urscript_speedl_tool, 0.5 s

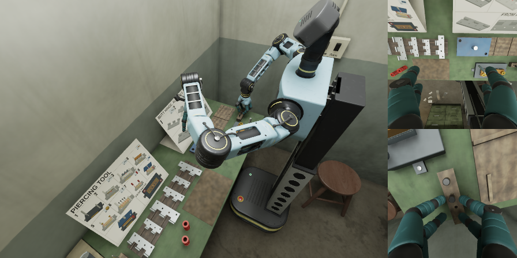R 281 949 982, 1 100 0, -70 1 71, 22, tips 19 -19 131, 19 19 131, -19 19 131, -19 -19 131. L -46 640 608, 0 100 0, 49 0 87, 112, tips 19 66 131, 19 -66 131, -19 -66 131, -19 66 131. Base. Camera 1002, -6 75 66, 100 8 0

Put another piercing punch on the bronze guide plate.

speedl(in_tool([0.000, 0.000, 0.001, 0.00, 0.00, 0.00]), a=5) # right
rq_move(228) # right
set_thumb([0.000, 0.010, 0.000]) # right
set_index([0.000, -0.010, 0.000]) # right
set_middle([0.000, -0.008, 0.000]) # right
set_ring([0.000, 0.009, 0.000]) # right
speedl(in_tool([0.000, 0.000, 0.000, 0.00, 0.00, 0.00]), a=5) # left
rq_move(0) # left
set_thumb([0.000, 0.000, 0.000]) # left
set_index([0.000, 0.000, 0.000]) # left
set_middle([0.000, 0.000, 0.000]) # left
set_ring([0.000, 0.000, 0.000]) # left
set_base([0.000, 0.000, 0.000])
